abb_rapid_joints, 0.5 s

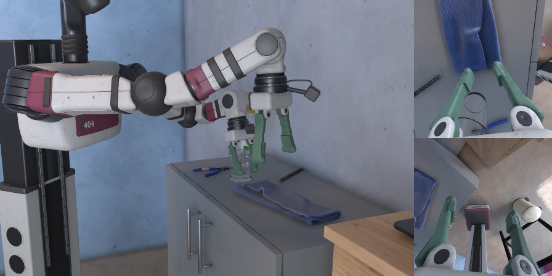R joints 87 13 36 -164 115 -149, 595 -86 232, 9 -3 -100, -30 -95 0, 100. L joints 13 60 106 -112 92 -14, 405 322 68, 26 -16 -95, -54 -84 0, 40. Torso joints 691. Camera 825 -977 457, -38 90 -21, 92 39 0
T_ROB_R: MoveAbsJ [86.8,12.6,35.7,-163.8,115.1,-149.4], vmax, fine, tool0;
T_ROB_R: g_MoveTo 100.0;
T_ROB_L: MoveAbsJ [12.7,59.9,105.9,-111.6,92.0,-13.6], vmax, fine, tool0;
T_ROB_L: g_MoveTo 39.6;
Set_torso [691.3];

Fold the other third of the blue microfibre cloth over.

T_ROB_R: MoveAbsJ [86.7,12.5,35.9,-163.8,115.2,-149.4], vmax, fine, tool0;
T_ROB_L: MoveAbsJ [13.6,51.0,101.8,-120.2,93.0,-17.8], vmax, fine, tool0;
